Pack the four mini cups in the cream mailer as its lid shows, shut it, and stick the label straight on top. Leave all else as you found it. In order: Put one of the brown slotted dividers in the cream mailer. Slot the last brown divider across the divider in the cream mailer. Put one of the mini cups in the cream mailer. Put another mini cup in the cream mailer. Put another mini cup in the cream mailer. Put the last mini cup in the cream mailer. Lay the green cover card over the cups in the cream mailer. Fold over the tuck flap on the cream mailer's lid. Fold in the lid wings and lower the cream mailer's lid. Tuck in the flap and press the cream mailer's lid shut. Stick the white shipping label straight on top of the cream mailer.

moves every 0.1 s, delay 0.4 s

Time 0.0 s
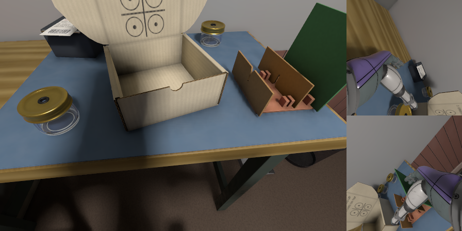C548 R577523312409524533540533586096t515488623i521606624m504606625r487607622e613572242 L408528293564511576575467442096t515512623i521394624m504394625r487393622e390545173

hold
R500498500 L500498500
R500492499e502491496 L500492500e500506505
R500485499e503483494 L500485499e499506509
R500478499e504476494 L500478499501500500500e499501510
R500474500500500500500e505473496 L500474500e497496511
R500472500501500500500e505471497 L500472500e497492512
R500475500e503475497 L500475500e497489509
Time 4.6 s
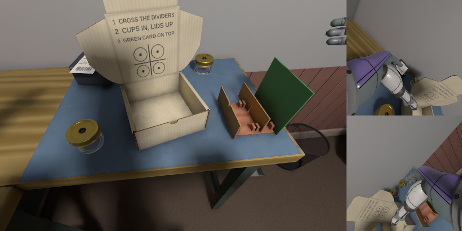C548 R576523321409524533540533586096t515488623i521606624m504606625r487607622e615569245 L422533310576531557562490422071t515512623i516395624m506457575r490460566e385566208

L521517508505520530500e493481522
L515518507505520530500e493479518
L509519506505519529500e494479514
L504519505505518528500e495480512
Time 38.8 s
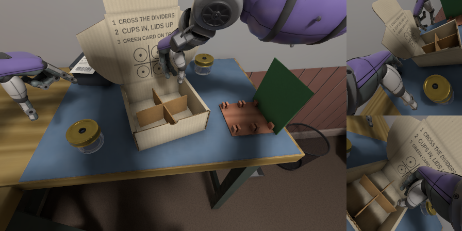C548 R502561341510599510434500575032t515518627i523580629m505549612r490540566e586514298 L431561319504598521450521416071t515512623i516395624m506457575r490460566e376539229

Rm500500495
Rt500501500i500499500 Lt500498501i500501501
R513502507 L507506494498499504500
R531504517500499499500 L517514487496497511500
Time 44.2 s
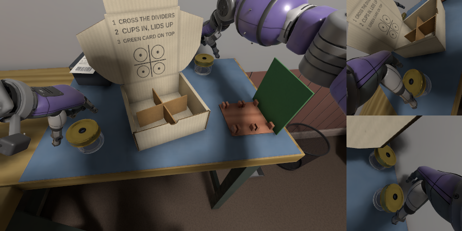C548 R533577405527592528427500568070t515489623i515604624m506543575r490540566e567529308 L442577310477597513452500412068t515510624i516398625m506457575r490460566e381548241

R500501500t500507501i500493501m500500499 L500502500t500490500i499510499
R500502500t500512501i500488501m500500497r500500497 L500502500t500498499i499495500
Rt501517500i501483500 Lt500504500i500503501m500500499
Rm500500497r500500497 Lt500498502i501510501m500500497r500500497
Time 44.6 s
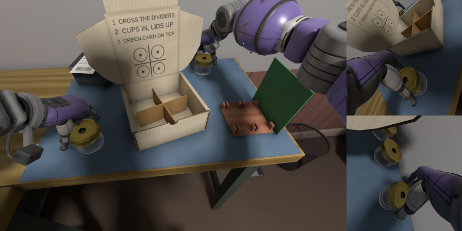C548 R534582404527592528427500568053t515500624i515593625m506543575r490540566e567531307 L442582310478597513452501412054t515501626i516406626m506457575r490460566e381549240

Rm500500497r500500497 Lt500488501i501519499m500500497
Rm500500497 Lm500500497r500500497
R500499500500499500500m500500497r500500497 L500498500t500486501i500512500m500500497r500500497
R500490500 L500489500m500500497r500500497
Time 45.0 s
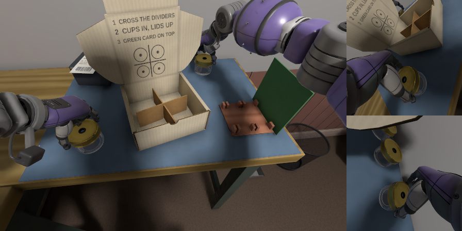C548 R534582404527592529427500568051t515501624i515591625m506543571r490540563e567531308 L442583310478597513452501412054t515502625i515410626m506457573r490460565e381550240

R501480498500498500500m500500497r500501497 L501478500m500500497r500500497
R504473489500496500500 L510469501500499500500t500488501i501513500m500500497r500499497
R509474477500493500500m500500497e535483489 L520463504500498500500
R515478463500492500500r500501499e551484480 L531461506499498500500m500500497r500499498
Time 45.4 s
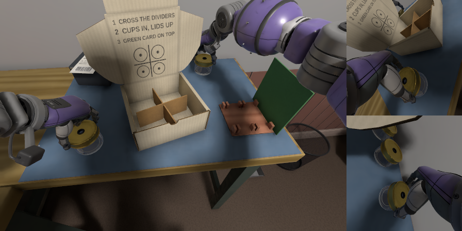C548 R534581404527592529426500568051t515501624i515591625m506544568r490540559e568531307 L442581310477597513452501412052t515500625i515410626m506456569r490460561e381549240

R519483454499491501500e556487473 L538462508499498500500
R517485450499491501500m500501499r499501499 L543469509500498500500
R513485449499491500500 L545474510500497500500m500499498r500499499e537482554
R507485448499491500500 L547482510500497500500e535471546
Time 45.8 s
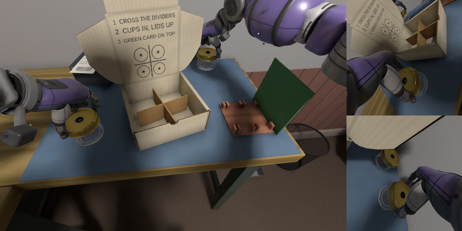C548 R537571396525592531421500562051t515501624i515591625m506544564r490542557e580525303 L449567311478597512454500411052t515501625i515411626m506456566r490459558e386548253

R503485446499491500500 L550488511500497500500e535462540
R500485446499491501500 L552495511500498500500r500499499e539467535
R498485447499491501500 L549500511501498500500e537470528
R498485447499491500500 L534508507501498500500e525483517
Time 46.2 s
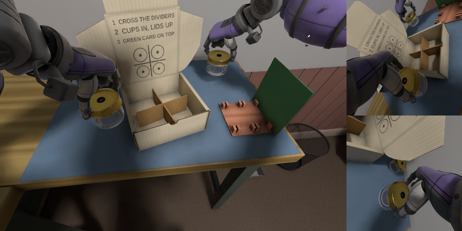C548 R542565376520592534414500551051t515501624i515591625m506544563r489543556e599522291 L466556315477597511457500410052t515501625i515411626m506456563r490458556e400541275

R497486449499491500500 L517513504
R497491467499494500500 L505510501
R498496487
hold
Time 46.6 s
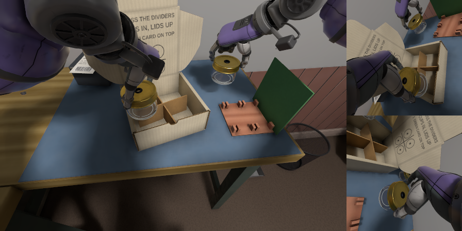C548 R541560354516592536408500540051t515501624i515591625m506545563r489543556e610521279 L485556319476596510460500408052t515501625i515411626m506455563r490457556e414529286

hold
L500508500
L500517500
L500522501
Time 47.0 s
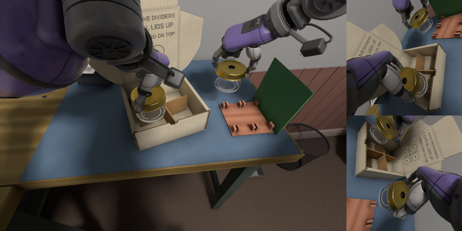C548 R541557346514592536406500535051t516501624i515591625m506545563r489543556e613521275 L487559320476597510461500408052t515501625i515411626m506455563r490457555e415531287

L500520502
L499519504
L498517506
R500500500 L497516507
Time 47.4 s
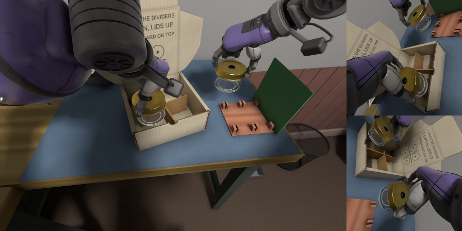C548 R541557346514592536406500535051t516501624i515591625m506545563r489543556e613521275 L487565320476597510461500408052t515501625i515411626m506455563r490457555e415534287

L497515507
L499514502
L502512497
L502511495
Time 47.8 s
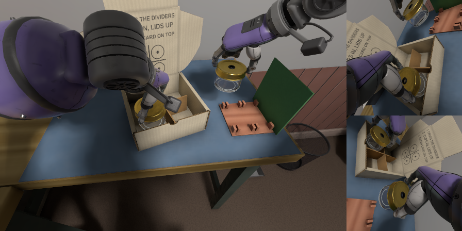C548 R541557346514592536406500535051t516501624i515591625m506545563r489543556e613521275 L486571322476597510461500408052t515501625i515411626m506455563r490457555e414538286

L502510497
L500509499t501488501
L500508500
L500507501
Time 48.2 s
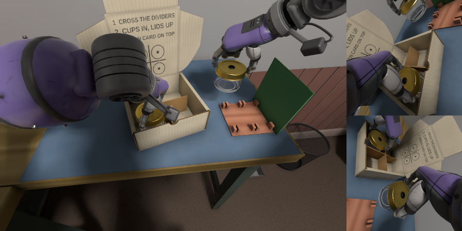C548 R541557346514592536406500535051t516501624i515591625m506545563r489543556e613521275 L486578322476597510461500408052t515501625i515411626m506455563r490457555e413542285

L500505501t501491501i500509500
L500503500t500497500i500503500
L499500499t499500500i500499500
Lt499500500
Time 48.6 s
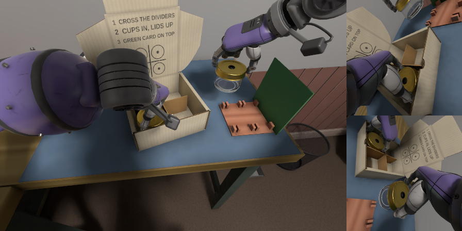C548 R541557346514592536406500535051t516501624i515591625m506545563r489543556e613521275 L486581322476597510461500408052t516501625i515411626m506455563r490457555e413544284

hold
L500500500
hold
Lt500501500i500499500
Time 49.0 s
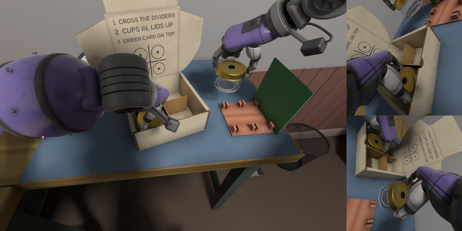C548 R541557346514592536406500535051t516501624i515591625m506545563r489543556e613521275 L486582322476597510461500408055t516502625i515409626m506455563r490457555e413545284

L500498500
R497499498 L500496500t500501500
R480499490 L500490500i500498500m500500502r500501502e500491502
R461498482 L500483500500502500500t500502500i500494500m500501506r500501505
R449497476 L496474500501506501500t500508499i500489499r500503506
R449497476e478488525 L489469500501510502500t500506499i500491499m500500506r500502506
R449497476e475487525 L474473503501511502500m500500506r500501505
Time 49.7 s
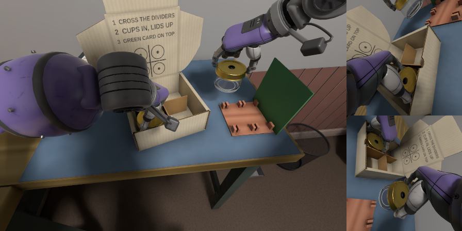C548 R540557345514592536406500535051t515501624i515591625m506545563r489543556e613521276 L486581322476597510461500408057t515504625i515408626m506455563r490457556e413543285

R452498477e472487525 L458481505502512502500
R465505483e478494519 L448489506502512502500r500500502
R480510490e488499511 L446490507502512502500m500500501
R493510496 L447491507501512502500
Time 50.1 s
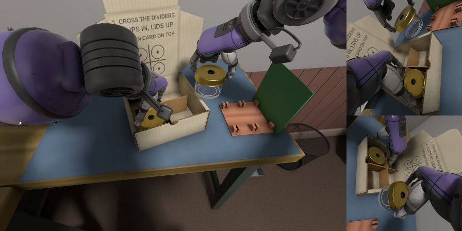C548 R520556336514592536406500535051t516501624i515591625m506545563r489543556e603517286 L483570322476596514452501412069t515510624i515397625m506456570r490460563e407536282

L446490508502512502500
L445490507502512502500
L444491507502512502500
L445491507502512502500
